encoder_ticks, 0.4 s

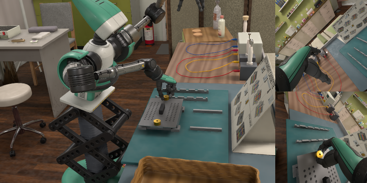R joints 133 54 -113 128 92 -45 18, 443 -53 73, 0 0 -100, 55 83 0, 21, tips 15 28 125, 24 65 126, 6 64 125, -10 42 57, -22 41 51. L joints 140 55 -68 90 89 -111 35, 480 281 409, 0 0 -100, -100 0 0, 96, tips 15 12 123, 21 -106 124, 4 -106 125, -13 -107 122, -28 -104 102. Torso joints 146. Base. Camera 893 -1366 765, -37 82 -43, 92 38 -8
3566,2666,764,3508,3095,1534,2257,21,15,28,125,24,65,126,6,64,125,-10,42,57,-22,41,51,3640,2677,1279,3076,3061,786,2444,96,15,12,123,21,-106,124,4,-106,125,-13,-107,122,-28,-104,102,146,0,0,2048

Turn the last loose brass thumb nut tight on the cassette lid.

3577,2554,796,3579,2825,1259,3003,6,17,52,117,22,51,121,6,54,121,-10,42,56,-21,41,52,3641,2676,1279,3075,3060,786,2443,96,15,12,123,21,-106,124,4,-106,125,-13,-107,122,-28,-104,102,146,0,0,2048
